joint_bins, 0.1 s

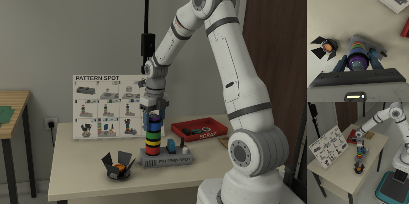R joints 73 27 111 0 42 168, 208 -470 165, 0 0 -100, -87 -49 0, 66. Torso joints 531. Base. Camera 478 619 666, -22 -91 -34, -97 22 4

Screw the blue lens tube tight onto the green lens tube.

128 128 128 128 128 108 170 128 128 128 128
